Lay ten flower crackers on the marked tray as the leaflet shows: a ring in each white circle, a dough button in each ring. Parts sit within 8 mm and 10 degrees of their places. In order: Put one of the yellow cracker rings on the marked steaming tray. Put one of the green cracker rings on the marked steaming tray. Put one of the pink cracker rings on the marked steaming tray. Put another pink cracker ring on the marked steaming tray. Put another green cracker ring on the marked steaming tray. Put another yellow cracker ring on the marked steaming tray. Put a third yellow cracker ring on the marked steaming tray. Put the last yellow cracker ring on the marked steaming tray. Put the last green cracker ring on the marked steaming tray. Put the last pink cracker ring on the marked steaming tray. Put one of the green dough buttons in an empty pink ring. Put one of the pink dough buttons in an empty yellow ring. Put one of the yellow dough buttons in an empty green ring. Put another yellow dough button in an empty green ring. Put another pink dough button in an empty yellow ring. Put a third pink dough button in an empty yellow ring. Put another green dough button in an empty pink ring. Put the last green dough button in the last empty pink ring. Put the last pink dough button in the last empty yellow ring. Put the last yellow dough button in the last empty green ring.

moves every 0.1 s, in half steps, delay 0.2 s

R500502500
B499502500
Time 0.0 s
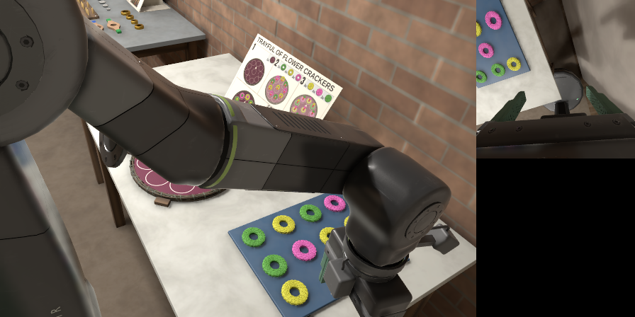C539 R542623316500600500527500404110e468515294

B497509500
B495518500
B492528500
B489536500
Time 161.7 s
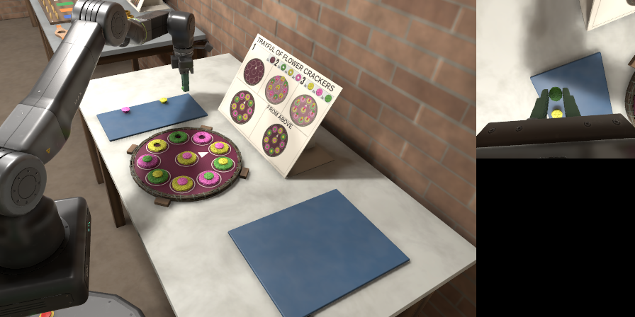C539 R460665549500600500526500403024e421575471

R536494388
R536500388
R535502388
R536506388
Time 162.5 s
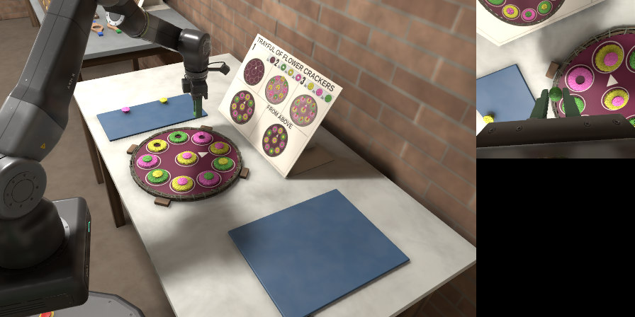C539 R475666503500600501526501403024e430548448

R511524466
R503516486
hold
hold
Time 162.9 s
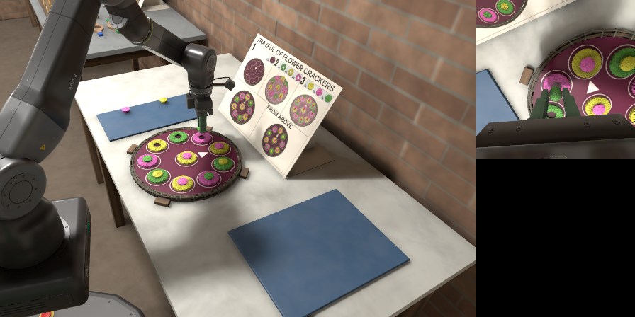C539 R478671494500600500526500403024e433548446

R499500498
R499502498
R499512498
R499522498
R499522498
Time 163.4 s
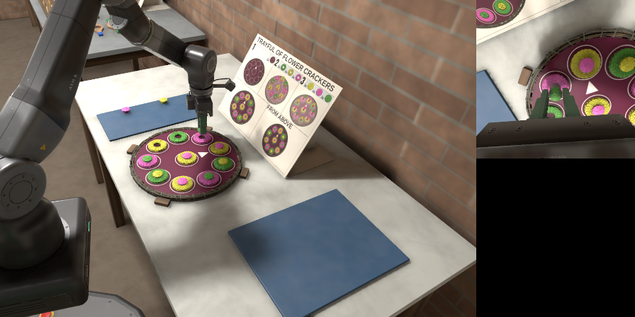C539 R478672494500600500526500403024e433548446

R500518500
R500516500
R499514498500500500513
hold
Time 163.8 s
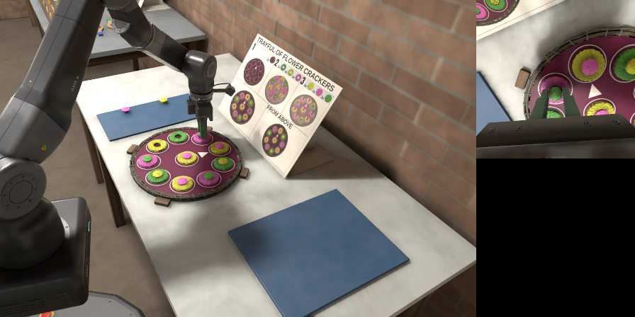C539 R478676494500600500526500403024e434551448

hold
hold
hold
hold
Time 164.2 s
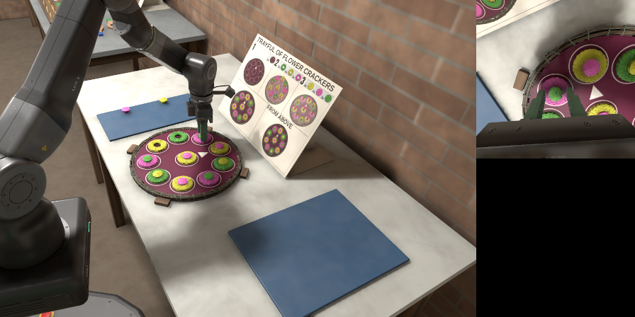C539 R478677494500600500526500403037e434551448

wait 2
R496484501
R489464504500500500507
R466448517
R440446529
R419458541
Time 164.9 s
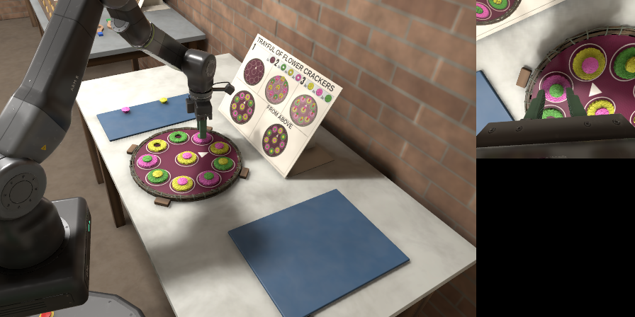C539 R476672495500600500526500403037e431547446

R408476546
R401488550
R401494550
R401498550
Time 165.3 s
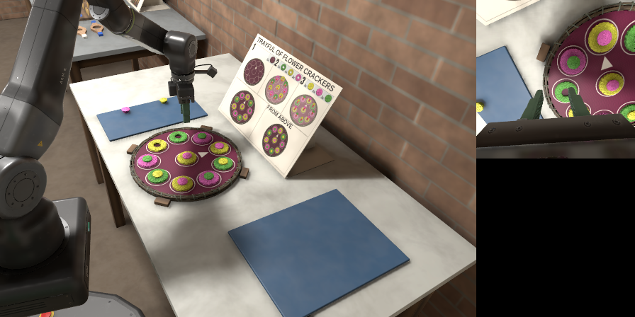C539 R459664504500600500526500403044e419544448

R401500550
R401504550
R403508550
R403512550
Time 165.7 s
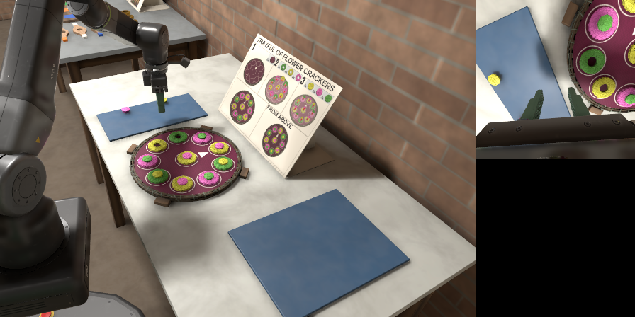C539 R438663515500600500526499403044e407545452

R405514549
R414524543
R426532537
R451532523
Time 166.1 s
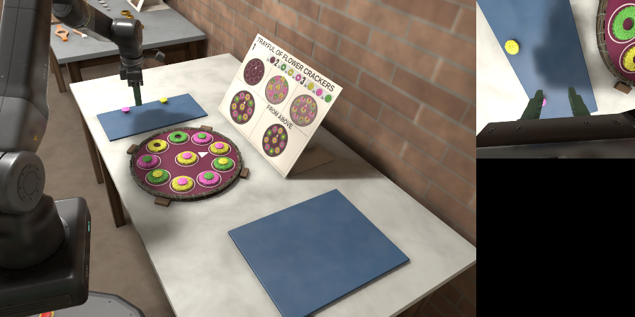C539 R417666526500600499526499403044e397550458

R473524513
R491514504
hold
hold
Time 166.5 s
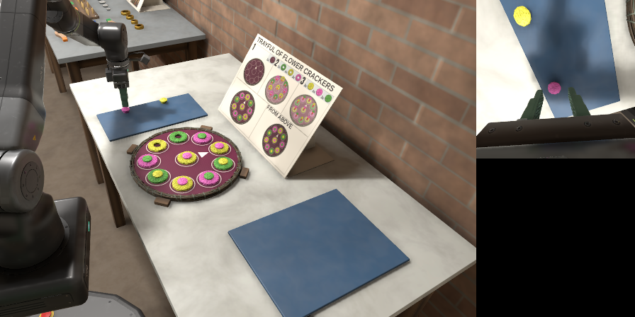C539 R408672531500600499526499403044e393554462

R501518497
R502534499
R499536498
R499524498502500499479
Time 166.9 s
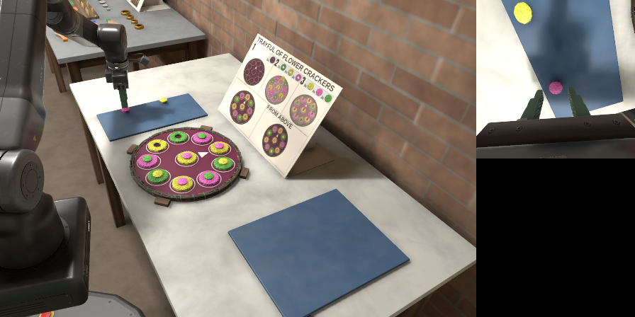C539 R408674531500600500526500403044e393556463

R499514498
hold
hold
hold
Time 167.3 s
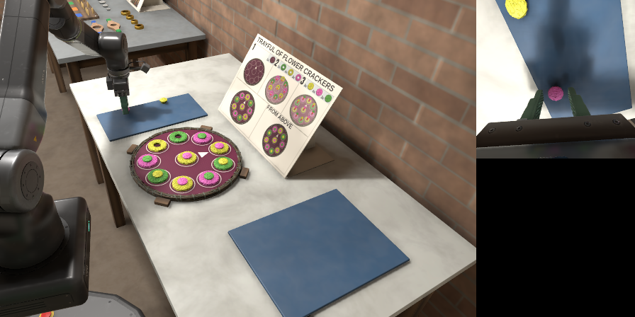C539 R408679531500600500526500403044e393558464

hold
hold
hold
R501502497
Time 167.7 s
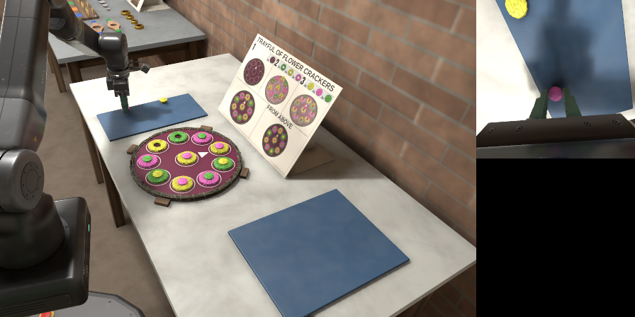C539 R408679531500600500526500403025e393558464

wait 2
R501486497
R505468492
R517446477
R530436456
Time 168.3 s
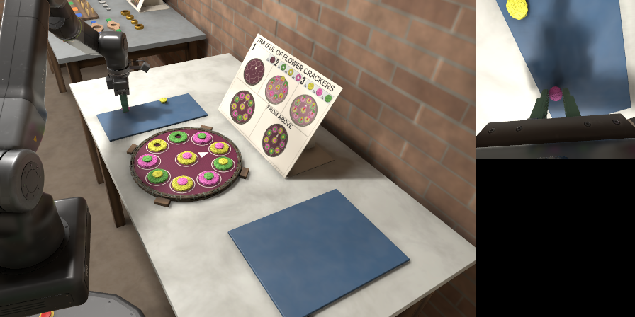C539 R408675531500600500526500403024e393556463

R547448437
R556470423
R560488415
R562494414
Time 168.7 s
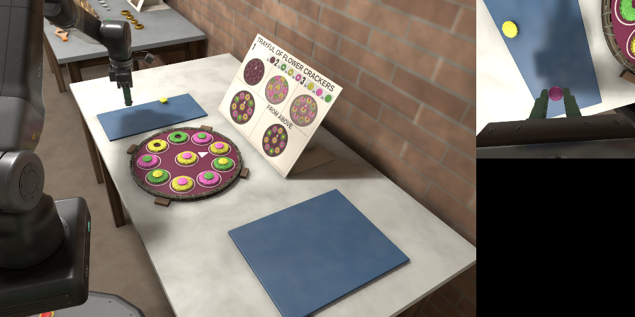C539 R417665519500600500526500403025e398544452

R563500414
R563504414
R562508414
R560514415
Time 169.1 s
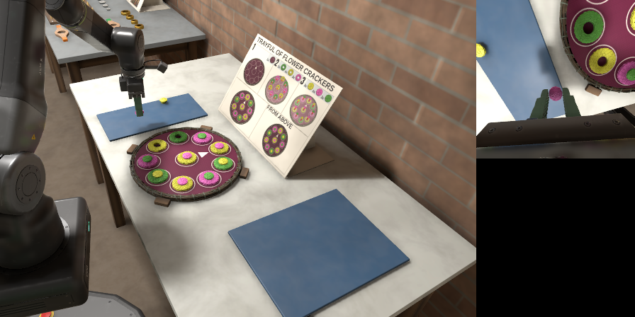C539 R431664500500600501526501403024e405537444

R554522424
R545528438
R529526459
R516522475
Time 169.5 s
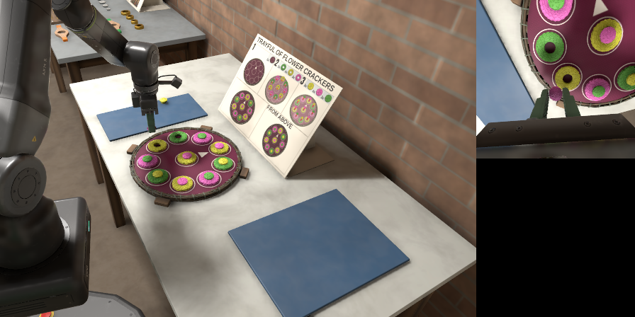C539 R442668485500600501526501403024e412535439

R507514489
hold
hold
hold
